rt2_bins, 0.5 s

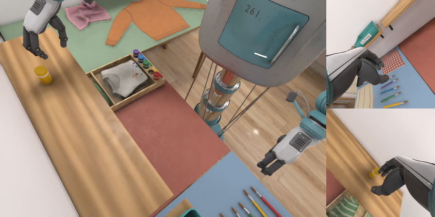R 522 -453 434, 0 0 -100, 99 -14 0, 47, tips 15 16 124, 21 78 125, 4 78 125. L 402 216 334, 8 -1 -100, -98 17 -8, 28, tips 15 -25 124, 21 -68 125, 4 -69 125. Base. Camera 740 12 866, -48 -21 -85, -55 83 11

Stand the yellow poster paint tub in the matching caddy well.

0 168 124 116 128 128 127 130 128 128 128 128 128 128 128 128 128 128 128 128 128 128 128 181 128 128 128 128 128 128 128 128 128 128 128 128
